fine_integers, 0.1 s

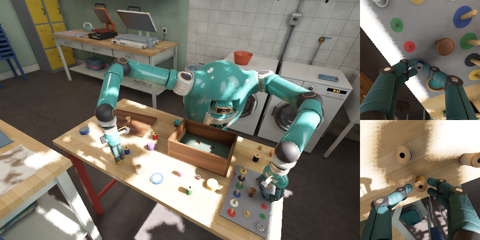R 381 -575 50, 2 2 -100, 82 57 2, 30, tips 0 -24 145, 12 23 147, -12 23 147. L 619 52 28, 3 2 -100, -91 -42 -3, 9, tips 0 14 145, 12 -12 147, -12 -12 147. Base. Camera 986 -364 679, -81 11 -58, 11 99 3
38093,-57471,4974,14535,27773,348,2996,0,-2442,14525,1152,2264,14679,-1151,2264,14679,61892,5162,2776,-26232,16755,-250,922,0,1436,14498,1152,-1202,14668,-1152,-1191,14666,0,0,0

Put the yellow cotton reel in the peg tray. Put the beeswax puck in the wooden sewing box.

38087,-57460,4487,14529,27771,352,3039,0,-2458,14526,1151,2231,14618,-1152,2231,14618,61884,5153,2412,-26231,16757,-256,0,0,440,14035,1152,-363,14317,-1151,-367,14371,-6,3,2
